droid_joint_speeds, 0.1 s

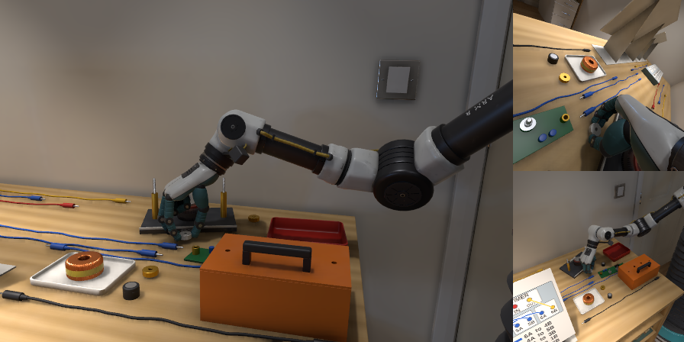R joints 31 35 78 45 -73 -21, 565 -447 842, 0 0 -100, 97 24 0, 19, tips 15 29 124, 24 63 125, 7 63 125, -10 43 56, -22 42 51. Torso joints 322. Base. Camera 454 262 1138, -4 -97 -23, -100 3 3

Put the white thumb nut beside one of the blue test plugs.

[0.00, 0.01, -0.03, 0.02, 0.02, -0.02, 0.96, 0.000, 0.000, 0.000, 0.000, 0.000, 0.000, 0.000, 0.000, 0.000, 0.000, 0.000, 0.000, 0.000, 0.000, 0.000, 0.000, 0.000, 0.000, 0.00]
